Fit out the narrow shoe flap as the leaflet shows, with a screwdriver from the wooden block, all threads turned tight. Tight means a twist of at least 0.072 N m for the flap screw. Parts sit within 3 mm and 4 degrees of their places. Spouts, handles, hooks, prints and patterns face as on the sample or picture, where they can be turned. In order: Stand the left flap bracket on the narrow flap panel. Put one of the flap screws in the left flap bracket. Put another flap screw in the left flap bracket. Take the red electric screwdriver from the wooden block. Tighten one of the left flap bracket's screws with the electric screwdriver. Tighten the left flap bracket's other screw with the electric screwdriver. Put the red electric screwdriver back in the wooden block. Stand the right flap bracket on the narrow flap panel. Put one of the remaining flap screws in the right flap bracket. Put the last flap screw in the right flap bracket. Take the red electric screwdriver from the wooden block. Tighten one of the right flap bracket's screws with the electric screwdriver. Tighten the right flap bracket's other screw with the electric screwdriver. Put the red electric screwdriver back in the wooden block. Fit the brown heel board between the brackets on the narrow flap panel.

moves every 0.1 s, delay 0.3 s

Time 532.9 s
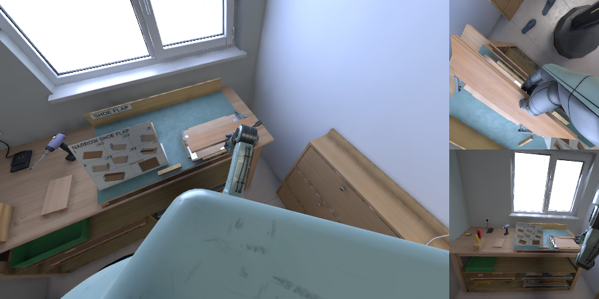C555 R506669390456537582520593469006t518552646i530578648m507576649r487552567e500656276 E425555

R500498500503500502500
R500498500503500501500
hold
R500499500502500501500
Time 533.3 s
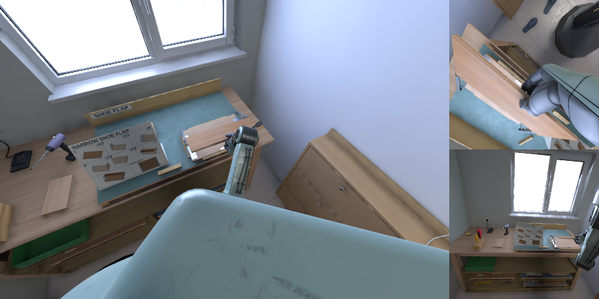C555 R506669390455534583519594471006t518552646i530578648m507576649r487552567e500656275 E425555

hold
hold
hold
hold
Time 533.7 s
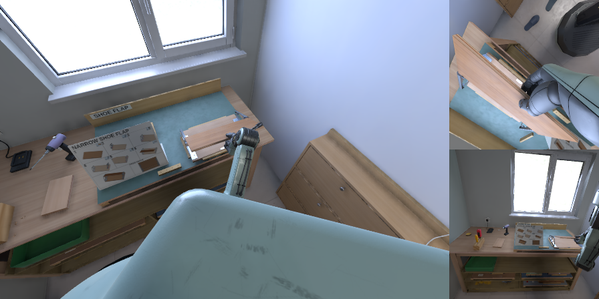C555 R506669391455532583518595473006t518551647i530578648m507575649r487552567e500657274 E425555

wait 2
R500499499501500499500
hold
R501499498502499499500
R501498497
R502497496502500500500
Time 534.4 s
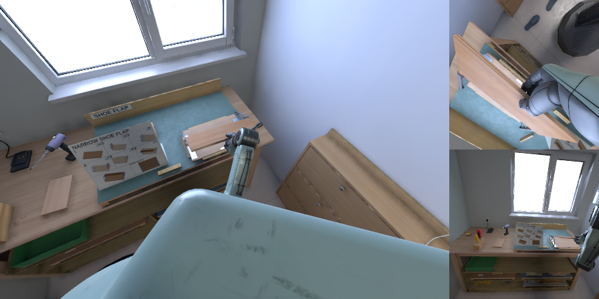C555 R506669390455532583519595473006t518551647i530578648m507575649r487552567e500657274 E425555

R502497495503500500500
R503497494
R502497495502500501500
R502498496
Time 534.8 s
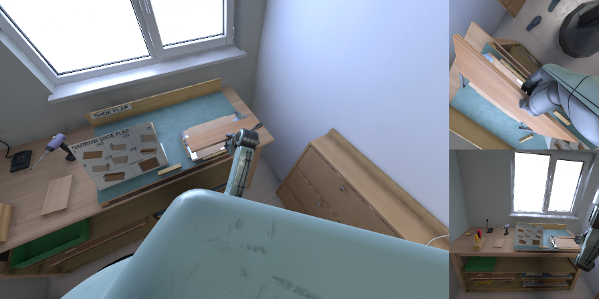C555 R507669390454531583520595476006t518551647i530578648m507575649r487552567e500658271 E425555

hold
hold
hold
hold
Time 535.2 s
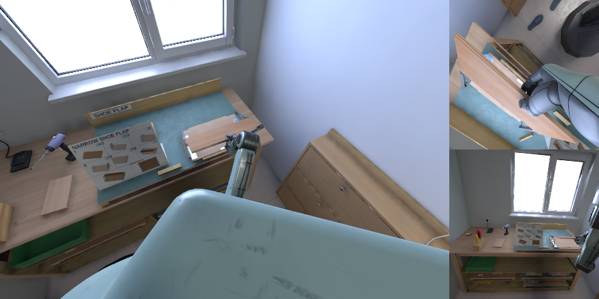C555 R507669389454529584520595477006t518551647i530578648m507575649r487552567e500658271 E425555

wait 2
R501499498500500499500
R501499498499500499500
R500498498499500499500
R500499498499500499500
R501499498499500499500
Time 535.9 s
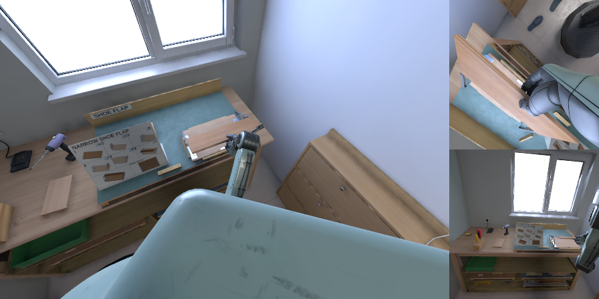C555 R507669389454531583521595476006t518551647i530578648m507575649r487552567e500658271 E425555

hold
hold
hold
hold
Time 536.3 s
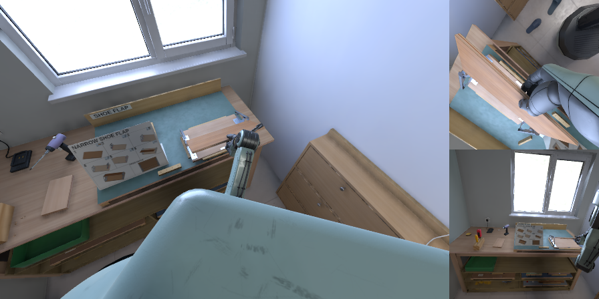C555 R507669388455533583522594474007t519551647i530578648m507575648r487552567e500658272 E425555

hold
hold
R500499499503499501500
R500499499504499501500
R500499499504500501500
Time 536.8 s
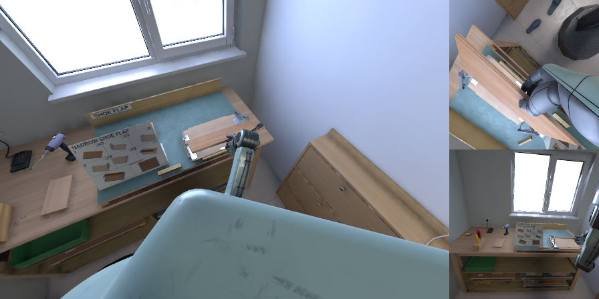C555 R507669388455533583522594474007t519551647i530578648m507575648r487552567e500657272 E425555

R500499499504500501500
R501499499504500501500
hold
R500499499
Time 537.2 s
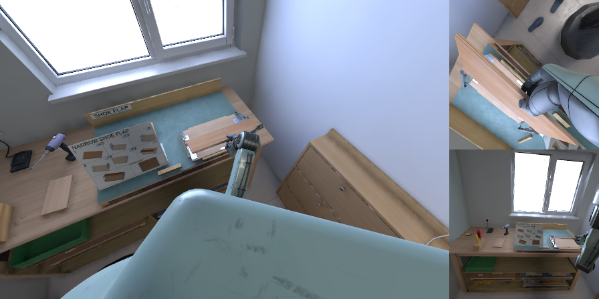C555 R507669388454530584521595478007t519551647i530578648m507575648r487552567e499658270 E425555

hold
hold
hold
hold
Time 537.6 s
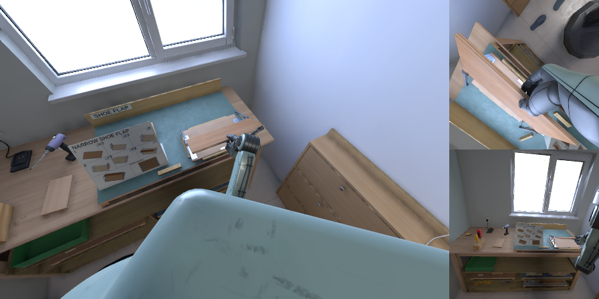C555 R507669388454528584521596480007t519551647i530578648m507575648r487552567e499659269 E425555

R500499500
R499499500501499500500
R498500501
R498500503
R498501504
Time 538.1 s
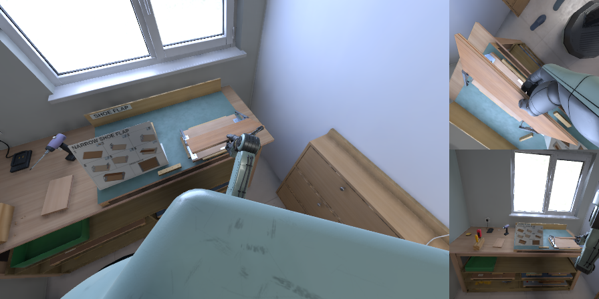C555 R507669389453528584521596480007t519551647i530578648m507575648r487552567e499659269 E425555

R498502505
R497502505
R497502506
R497503506
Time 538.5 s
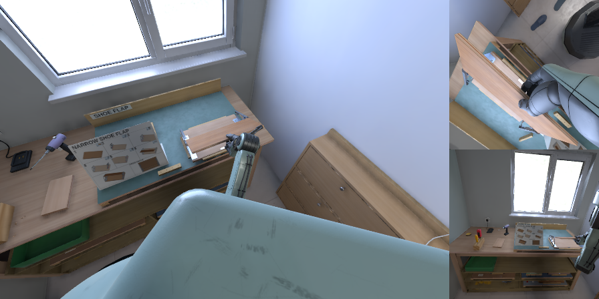C555 R507670390453528584522596481007t519551647i530578648m507575648r487552567e499658271 E425555

R497503505t501529486
R497503505
R496503506
R495503505
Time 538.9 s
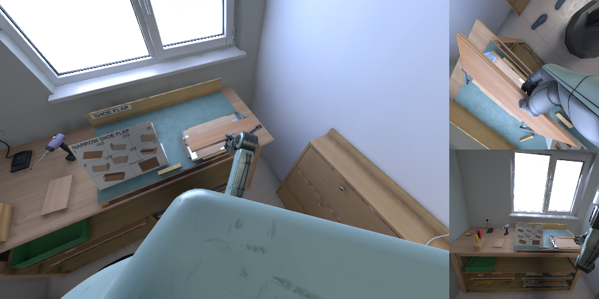C555 R506671392453527584521596481007t519551647i530578648m507575648r487552567e499658272 E425555

R495503505
R494503505
R494504505
R499499500
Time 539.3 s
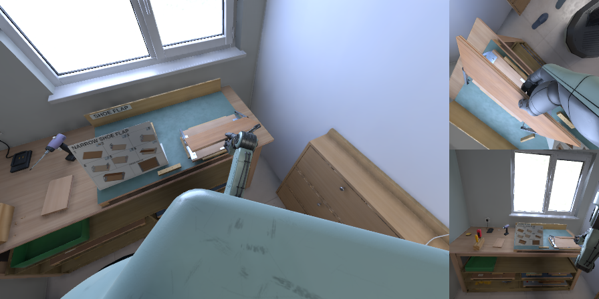C555 R505672394453527584521596481007t519551647i530578648m507575648r487552567e499657273 E425555

R499498498501500500500
hold
hold
hold
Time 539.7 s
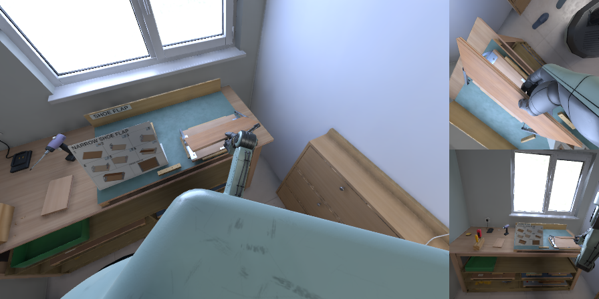C555 R505672395453527584522596481007t519551647i530578648m507575648r487552567e499657273 E425555

hold
R497499498
R497498497500501500500t499528486
R497497495500502499500
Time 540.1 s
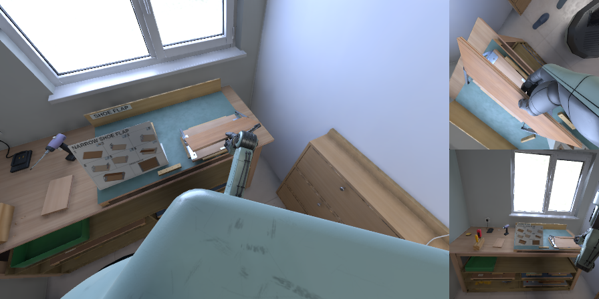C555 R505672395453527584522596481007t519551647i530578648m507575648r487552567e499657273 E425555

R497497493501502498500
R497497493501501498500
R498498494500501498500
R498499495
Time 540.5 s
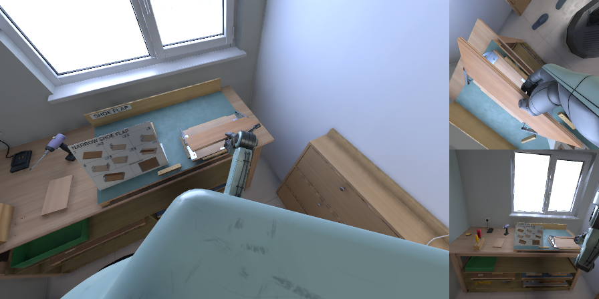C555 R505671393455528585523595481007t519551647i530578648m507575648r487552567e498658271 E425555

R499499495501501499500
hold
hold
hold
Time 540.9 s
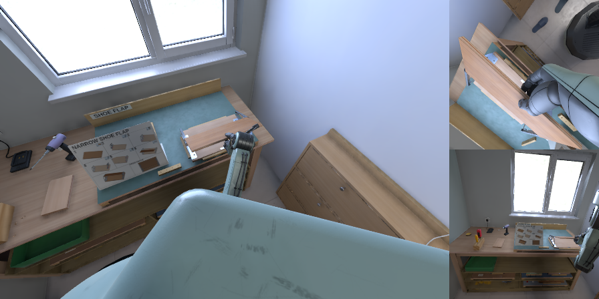C555 R505671392456529585525595480007t519551647i530578648m507575648r487552567e498658270 E425555

R499500498
hold
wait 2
R500499497
R500498496
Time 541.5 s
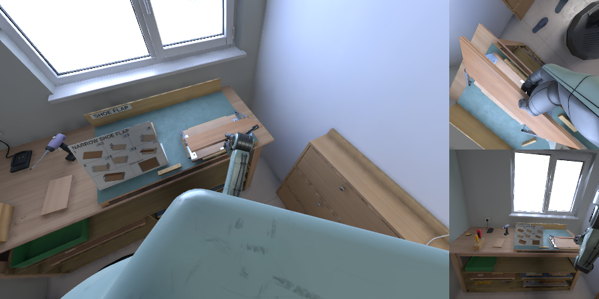C555 R505671392457529586525595481007t519551647i530578648m507574648r487552567e497659270 E425555

R500498495500500499500
R500498495501500498500
hold
hold
hold
